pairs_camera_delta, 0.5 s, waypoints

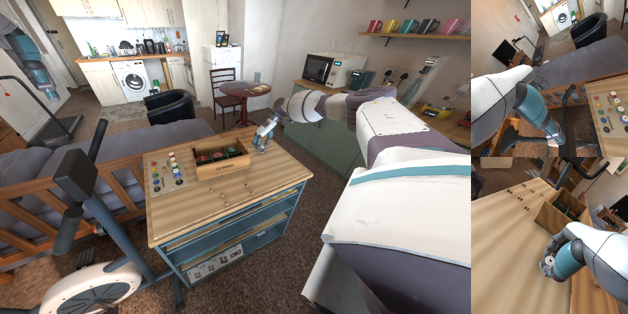R 164 -64 964, 0 77 64, -91 27 -32, 21, tips 22 37 153, 34 78 155, 9 78 155. L -490 -179 411, 0 76 65, 73 44 -52, 119, tips 22 14 152, 30 -130 154, 6 -130 154. Camera 619, 0 -77 -64

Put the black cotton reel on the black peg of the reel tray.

R: position x=-1 y=-49 z=-42 grip=-16 thumb thumb_x=+1 thumb_y=+9 thumb_z=-2 index index_x=-1 index_y=-5 index_z=-1 middle middle_x=-1 middle_y=-5 middle_z=-2 | L: position x=+0 y=+0 z=+0
